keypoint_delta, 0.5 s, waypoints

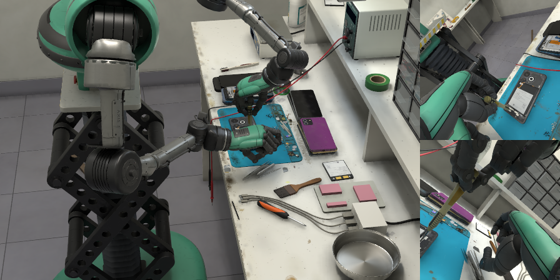R 150 1073 1443, 61 79 8, 78 -62 11, 16, tips 17 25 106, 17 68 107, 6 44 74, -10 41 66, -21 39 60. L 99 997 1536, -1 100 5, 93 3 -36, 5, tips 15 -38 124, 24 -58 125, 6 -58 125, -10 -43 56, -22 -42 51. Base. Camera 1888, -1 58 81, 100 1 0

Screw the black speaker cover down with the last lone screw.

R500500500t500499501i500500500m500500500r500500500l500500500 L502499509490499510503500471t502487496i499508497m500505498r500500500l500500500 B500500500
